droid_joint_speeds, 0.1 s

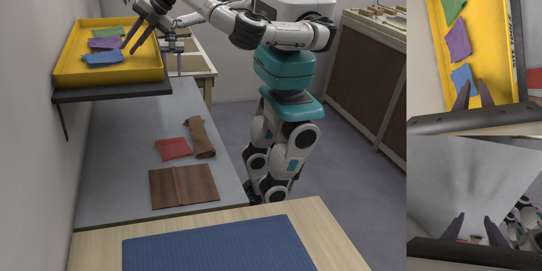R joints 41 68 -51 79 -69 74 -93, 457 -365 87, 7 57 -82, -100 2 -7, 60. L joints 100 22 -79 81 66 -80 -33, 662 73 389, 64 -9 -76, -76 1 -65, 23. Torso joints 403. Base. Camera 657 1172 756, -19 -80 -56, -97 22 1

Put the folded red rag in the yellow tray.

[0.00, 0.00, 0.00, 0.00, 0.00, 0.00, 0.00, 0.53, 0.08, 0.05, 0.05, 0.16, 0.06, -0.13, 0.08, 0.82, 0.000, 0.000, 0.000, 0.00]
